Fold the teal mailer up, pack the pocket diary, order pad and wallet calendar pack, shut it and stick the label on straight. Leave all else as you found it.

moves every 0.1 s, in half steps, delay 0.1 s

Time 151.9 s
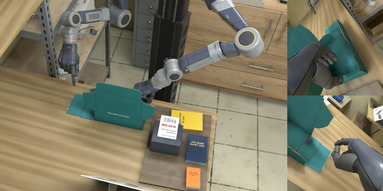C547 R443792551508600495488496401000t532578594i529610622m505540564r490538559l478537554e488769633 L515801524500600492600499492040t515481624i521426626m504426625r488425622l473424609e609716520

R522522483504486499500 L474532505496478501500
R525526479506484499500 L480554505496488501500
R525528477504484499500 L484572504498496500500
R523530479504484499500 L490572503
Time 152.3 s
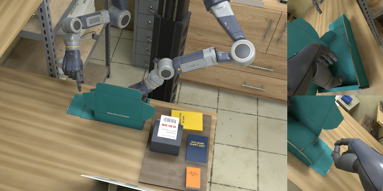C547 R449797547509600499499499400000t532578594i529610622m505540564r490538559l478537554e487769630 L509810525500599490600500505040t515481624i521426626m504426625r488425622l473424609e607732527

R523528479504484499500 L496552502
R522522483504486499500 L499534504
R517514490502490500500 L501524504
R509508495502494500500 L506526503
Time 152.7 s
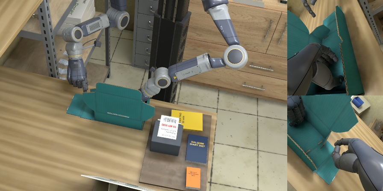C547 R453803543509600503511502401000t532578594i529610622m505540564r490538559l478537554e487769627 L507819525499599490600501505040t514482624i520428625m504426625r488425622l473424609e605736529

L506528501t501499501i501497501
Li501496501
Lt502499501
Li502495501
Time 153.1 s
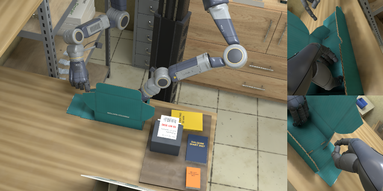C547 R454804542509600504512503401000t532578594i529610622m505540564r490538559l478537554e486769626 L507819525499599490600501506040t514482624i520428625m504426625r488425622l473424609e604736528

Lt503498501
Li502494501
R498500496 Li502494501
Li501494501
R498500496 Li501493501
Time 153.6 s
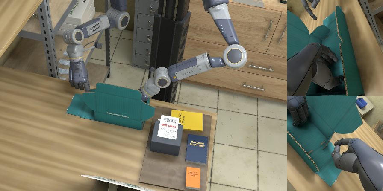C547 R454804542509600504512503401000t532578594i529610622m505540564r490538559l478537554e486769626 L507819525500599490600501506039t515481624i521428625m504426625r488425622l473424609e604736528

hold
hold
R498502500 Li501492502
R500514500 Lt503499501
R504530498
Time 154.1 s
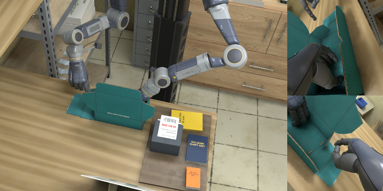C547 R454804542509600504512503401000t532578594i529610622m505540564r490538559l478537554e486769626 L507819525500599490600501506039t515481624i521428625m504426625r488425622l473424609e604736528

R506546497 Li502491501
R508552499
R516540500 Li502490501
R524524499498502500500
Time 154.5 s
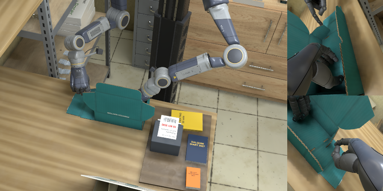C547 R456814542509599504512503401000t532578594i529610622m505540564r490538559l478537554e487769629 L508819525500599490600501506039t515480625i521427625m504426625r488425622l473424609e604736528

R538510501
R548502500500506500500 Li501490501
R552500493502512500500 Li501489501
R551498485502516500500 Lt503500500
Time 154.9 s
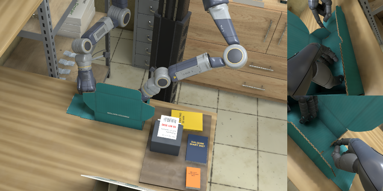C547 R465816542509600504508503400000t532578594i529610622m505540564r490538559l478537554e488769635 L508819525500599490600501506039t515480625i521427625m504426625r488425622l473424609e604736528

R547498476502518500500i500501499
R540500467500518502500
R530500466500516502500i500501499 Li501489501
R518500471502512500500 Li501488501
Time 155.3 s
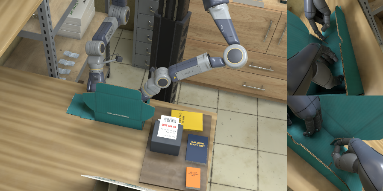C547 R475815536508600504495504400000t532578594i529610621m505540564r490538559l478537554e487769634 L508819525500599490600501505039t515480624i521427625m504426625r488425622l473424609e604736528

R508500483
hold
Lt503501500
hold
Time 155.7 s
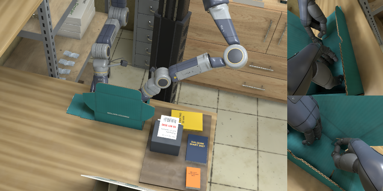C547 R477815533509600504491505401000t532578594i529610621m505540564r490538559l478537554e487769633 L508819525499599490600501505039t515480624i521427625m504426625r488425622l473424609e604736528

Li501488501
Ri500500501 Lt503501501
Li501487501
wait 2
Ri500499500
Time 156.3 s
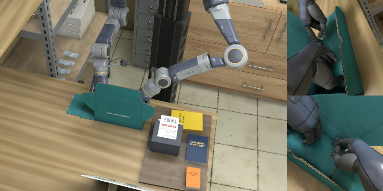C547 R477815533509600504491505400000t532578594i529610622m505540564r490538559l478537554e487769633 L508819525499599490600501505039t515480624i521426625m504426625r488425622l473424609e604736528

Li502487501
Lt504502502i502486502
Ri501502499
hold
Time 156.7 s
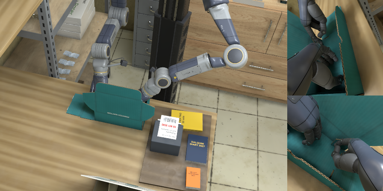C547 R477815533509600504491505400000t532578594i528608622m505540564r490538559l478537554e487769633 L508819525499599490600501505039t515480624i521426625m504426625r488425622l473424609e604736528

Ri501502498 Lt504503501
R498500498i500502499
R498490500i500502499
R498478502i500501500 Lt504504500
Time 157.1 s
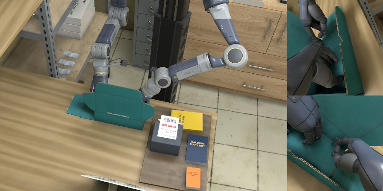C547 R477815533509600504491505401000t532578594i529610621m505540564r490538559l478537554e487769633 L508819525499599490600501505039t515480625i521426626m504426625r488425622l473424609e604736528

R497468506i500501500 Li501486500
R493462511
R484458520 Li501485500
R476460529
